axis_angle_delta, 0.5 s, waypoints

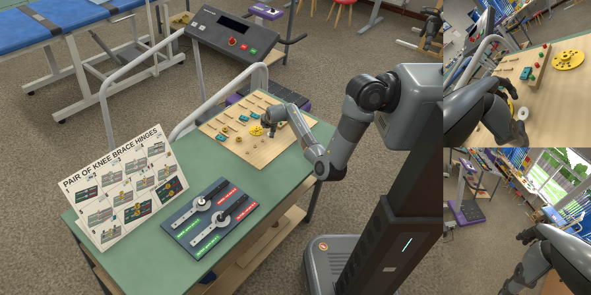R 472 -154 476, 0 -1 -100, 94 -34 0, 96, tips 17 -13 122, 29 106 123, 6 107 125, -18 107 121. L 423 436 37, 1 0 -100, -99 -10 -1, 27, tips 17 -17 108, 27 -76 109, 6 -44 75, -13 -40 66. Base. Camera -823 680 1142, 72 -1 -70, -1 -100 0

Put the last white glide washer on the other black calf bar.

right position: 0.0 0.0 0.0
left position: 0.0 0.1 -2.1; gripper: 2.0; thumb: 0.0 -0.5 -0.1; index: 0.0 0.6 -0.1; middle: 0.0 0.0 -0.1; ring: 0.0 0.0 -0.1
